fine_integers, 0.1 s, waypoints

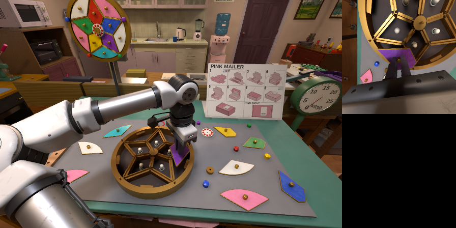R 590 0 962, 0 0 -100, 85 52 0, 11. Base. Head 4 35. Camera 258 6 1340, 82 6 -57, 7 -100 0
59022,2,96248,-15303,-27394,14,1090,0,0,0,693,6099

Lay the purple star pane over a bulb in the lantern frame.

58099,1644,96302,-11829,-29082,-4,7,70,-5,-6,550,6157
